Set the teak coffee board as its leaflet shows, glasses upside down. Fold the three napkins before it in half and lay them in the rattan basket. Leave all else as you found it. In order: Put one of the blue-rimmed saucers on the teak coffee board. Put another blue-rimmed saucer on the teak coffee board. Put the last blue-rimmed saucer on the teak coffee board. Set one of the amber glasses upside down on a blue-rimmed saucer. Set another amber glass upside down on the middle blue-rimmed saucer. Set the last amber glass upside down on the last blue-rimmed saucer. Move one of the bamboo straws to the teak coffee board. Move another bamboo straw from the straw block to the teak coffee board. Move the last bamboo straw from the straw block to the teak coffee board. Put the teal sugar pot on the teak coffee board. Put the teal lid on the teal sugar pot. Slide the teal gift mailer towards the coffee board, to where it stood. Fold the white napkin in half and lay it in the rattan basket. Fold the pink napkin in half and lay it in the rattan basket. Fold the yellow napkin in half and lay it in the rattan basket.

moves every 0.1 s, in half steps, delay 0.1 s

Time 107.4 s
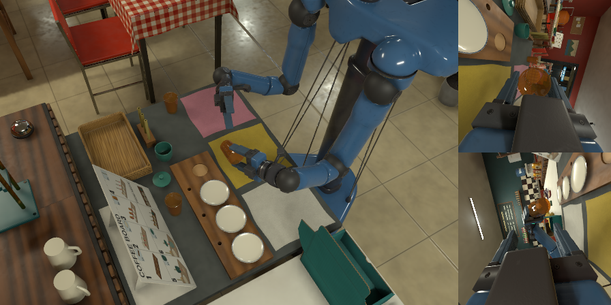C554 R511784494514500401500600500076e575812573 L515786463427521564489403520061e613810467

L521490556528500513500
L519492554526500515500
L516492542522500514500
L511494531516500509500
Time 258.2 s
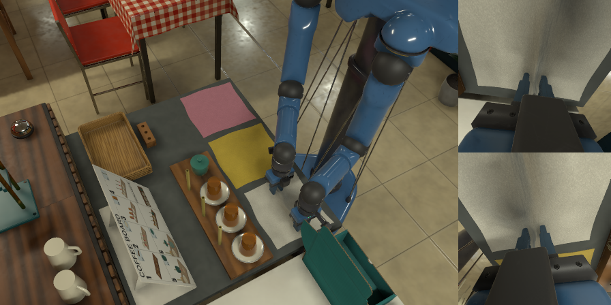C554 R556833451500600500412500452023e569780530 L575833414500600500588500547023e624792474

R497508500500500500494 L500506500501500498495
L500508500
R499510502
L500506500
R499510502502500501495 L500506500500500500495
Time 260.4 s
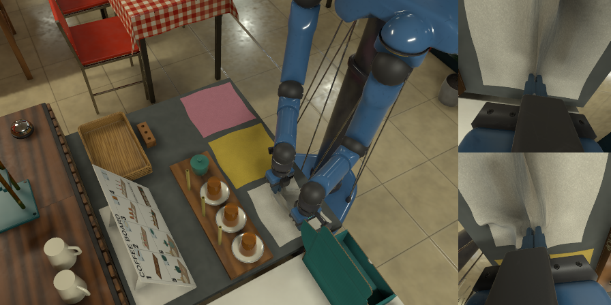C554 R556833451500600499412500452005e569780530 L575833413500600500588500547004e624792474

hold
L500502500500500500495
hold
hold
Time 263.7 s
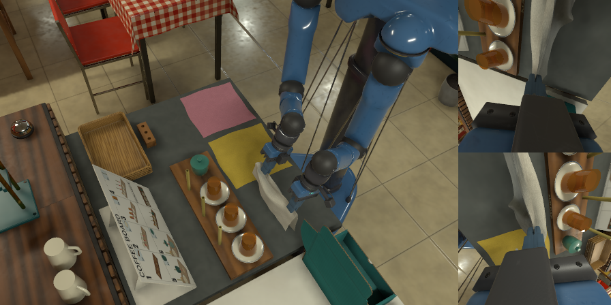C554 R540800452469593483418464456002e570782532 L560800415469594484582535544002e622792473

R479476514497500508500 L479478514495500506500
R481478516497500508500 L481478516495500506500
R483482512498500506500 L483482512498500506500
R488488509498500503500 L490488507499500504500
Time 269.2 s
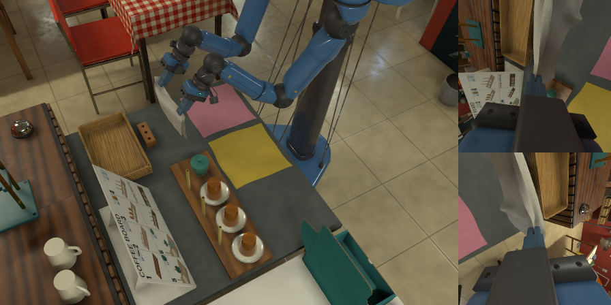C554 R439785538445578470431438463002e520783601 L460785501445578470569562537002e559783527

R432496461494498511500 L431494458494500511500
R432496461496498509500 L431496458494498511500
R433494462496500509500 L433496459496498509500
R433494462496500509500 L433494459496500509500
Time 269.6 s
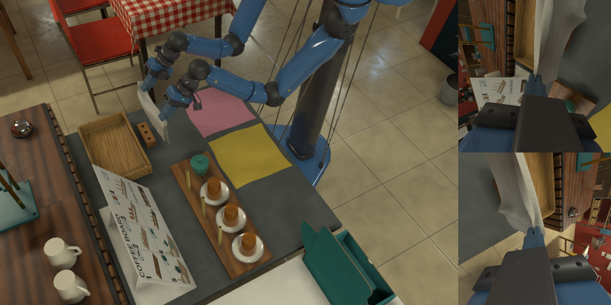C554 R423784529440573468436432465002e512778595 L445784493440573467564568535002e550777524

R433496462494500508500 L433494459496500509500
R432496461494498508500 L431494458494498508500
R432494461496498509500 L431494458494498508500
R433494462496500509500 L433494459496500509500
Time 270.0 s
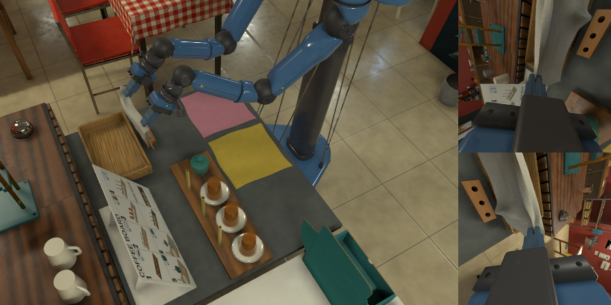C554 R408783521436568465440427467002e503771590 L429783485437569464560573533002e540770520

R433496462494500511500 L433494459494500511500
R432494461493498510500 L434494458494498511500
R435490461492498511500 L434490458494498511500
R435486461492498514500 L433488459492498514500
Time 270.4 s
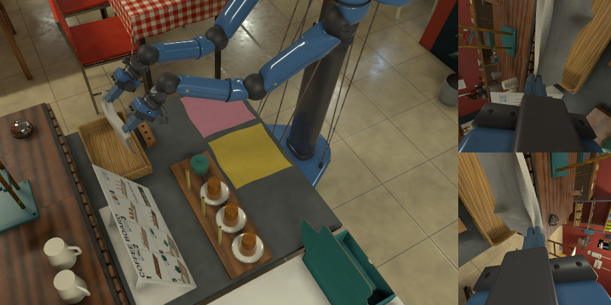C554 R393782513432562461446421470002e494761585 L414782477432562461554578530002e531760517

R433486459492498514500 L433486457491498516500
R435484461492498514500 L435484456491498516500
R449486469493500512500 L449484464493498512500
R464490478494500511500 L464490475496500509500
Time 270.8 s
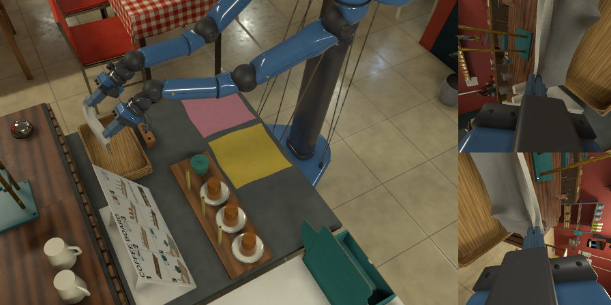C554 R378779505426552458455415474002e485747579 L400779469426552457545585526002e521745513

R484494488 L484494485
hold
L502498497
hold
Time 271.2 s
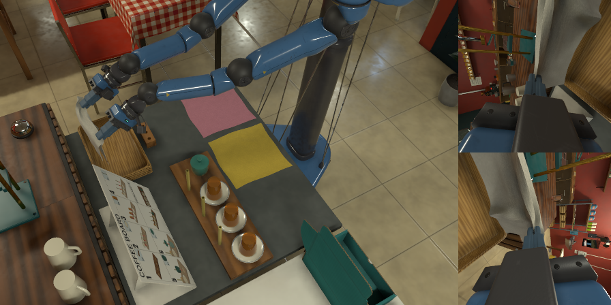C554 R376779504425550457457413475002e483743578 L398779467425550457544586525002e519740512

hold
hold
hold
hold
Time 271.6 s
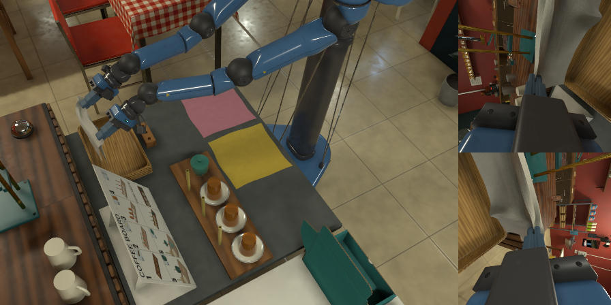C554 R376779503425550457457413475002e484743578 L398779467425550457544586525002e519740512

hold
hold
hold
hold
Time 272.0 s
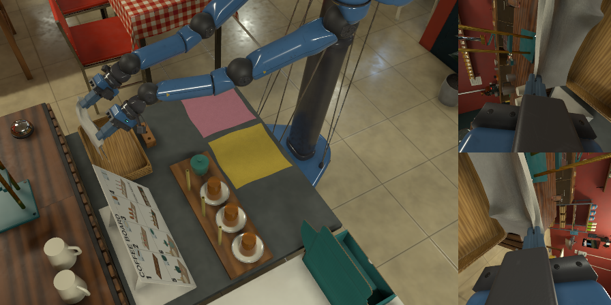C554 R376779503425550457457413475002e483743578 L398779467425550457544586525002e519740512

hold
hold
hold
hold
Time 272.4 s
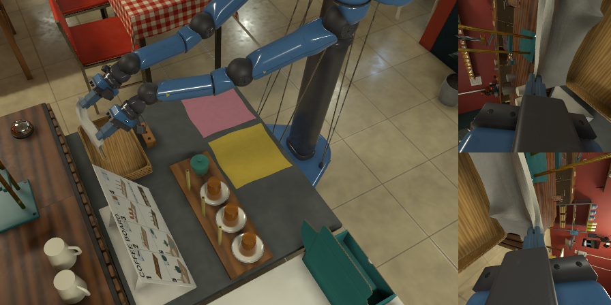C554 R376779503425550457457413475002e483743578 L398779467425550457544586525002e519740512

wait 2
R500498500 L500498500
Re499510502 Le502512501
hold
Re500524503 L503498500e502526501
R500496500e500528503 Le502532501
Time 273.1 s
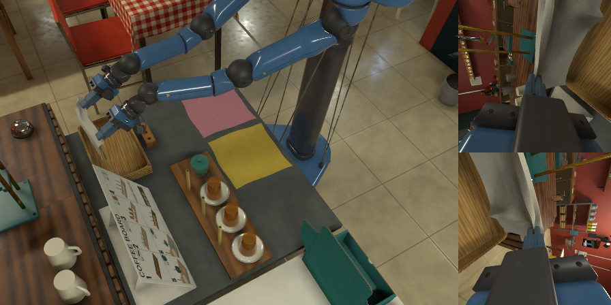C554 R376779503425550457457413475002e484746578 L398778467425550457544586525002e519743512

Re499534502 Le502534501
Re499532502 L500496500499498502500e499532502
Re499534502 L500498500e499534502
Re497534500 Le498534499
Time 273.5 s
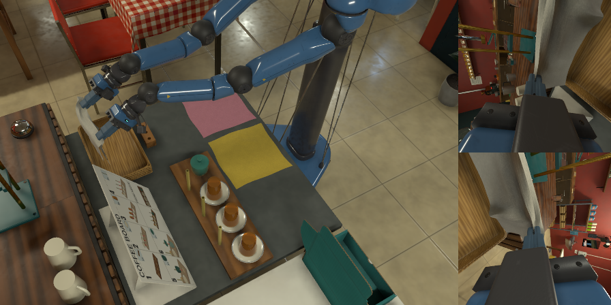C554 R376779503425550457457413475002e484753578 L398778467425550456543587525002e519751512

R500496500e497534500 Le498534499
Re496534499 Le497534498
Re496534499 Le497534498
Re496532499 Le496532499
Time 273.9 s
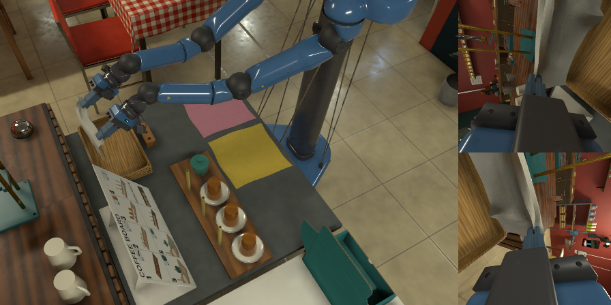C554 R376779503425550457457413475002e483760577 L398779467425550456543587525002e519759512

Re496530499 Le496530499
Re494528498 Le494528498
Re494528498 Le494528498
Re494528498 Le494528498
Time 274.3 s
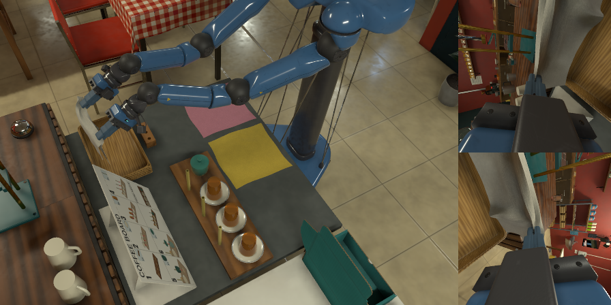C554 R376778503425550457457413475002e482767576 L398778467425550456543587525002e517765512

R502500501e494526498 Le494524498
Re496520499 L500498500e496518499
Re496514499 Le497516498
R500500500e496512499 L502500501e497514498
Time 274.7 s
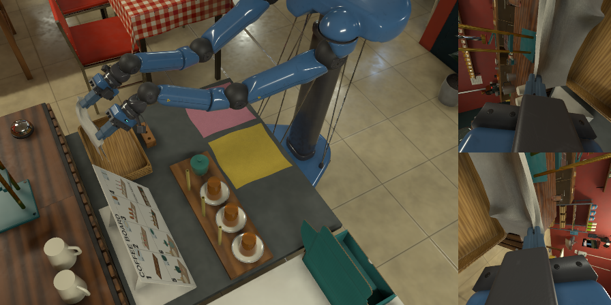C554 R376778503425550457457413475002e481772576 L398778467425550456543587525002e516770511

Re497510500 Le498510499
L500500500
hold
hold
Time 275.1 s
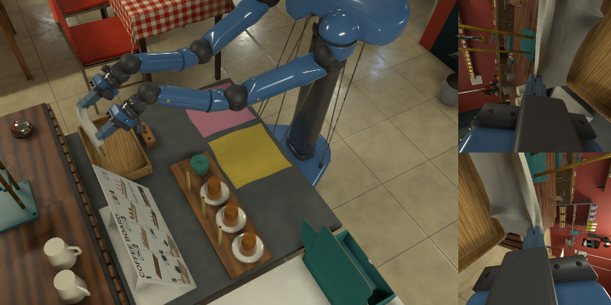C554 R376779503425550457457413475002e481773576 L398778467425550456543587525002e516771511

hold
hold
R499506502 L498506499
R497514500499500502500 L497514498499502502500
R496520499 L494520498
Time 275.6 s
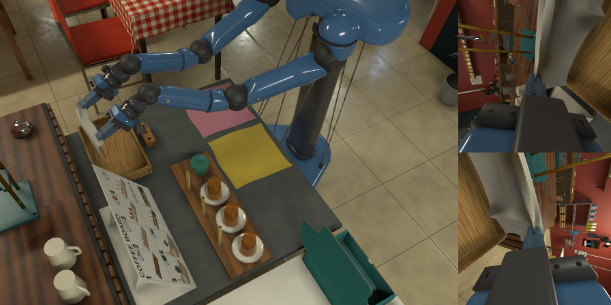C554 R376780503425549456457413475002e481773576 L397780467425550456543587525002e516771511

R493526500499502502500 L492524497499502502500
R491528498498502503500 L491526496498502503500
R494528498498502503500 L491528496
R493526500 L492528497500502503500
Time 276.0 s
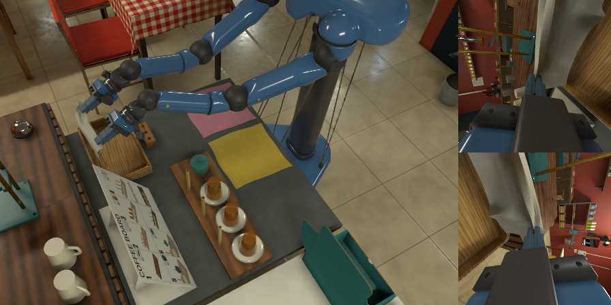C554 R374786503424548457458412477002e481774576 L395786466424548457542588523002e516771511

R493528500499502502500 L492524497500502503500
R493526500498502503500 L492528497498502503500
R494528498499502504500 L492526497498502503500
R496528499 L494528498
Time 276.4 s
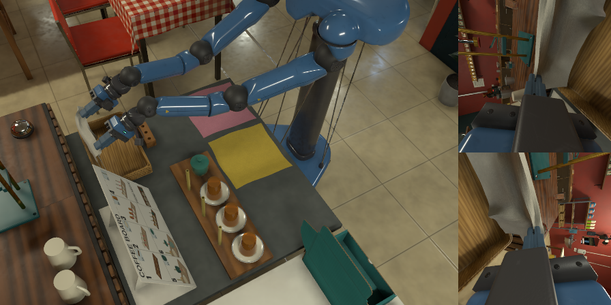C554 R372793502422546457460411478002e481774576 L393793465422546458540589522002e516771510

R500526500500502500500 L497528498
R502528501 L500528500
R502530501 L503528500
R503528502501500498500 L504530501501502498500
